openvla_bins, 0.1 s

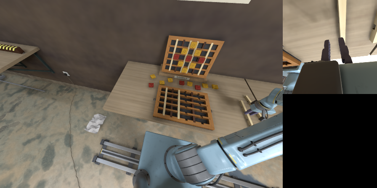R 728 130 647, 1 59 81, 97 19 -15, 21. Base. Camera 657, 0 -59 -81

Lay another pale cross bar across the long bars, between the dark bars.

134 132 133 128 128 128 74 128 128 128
